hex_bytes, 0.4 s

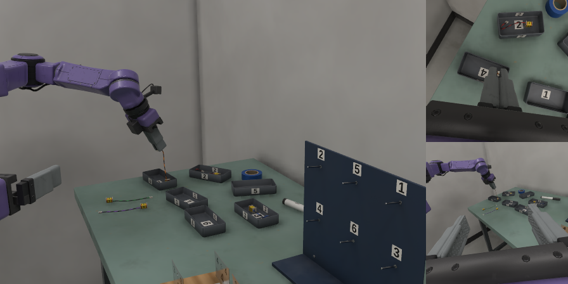R -284 229 667, 23 7 97, 97 -3 -23, 94. L -166 384 1354, 35 88 32, 67 0 -74, 5. Camera 510, -1 27 96, 100 3 0

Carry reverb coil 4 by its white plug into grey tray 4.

80080080080080080000079457A9DA800800800FFF
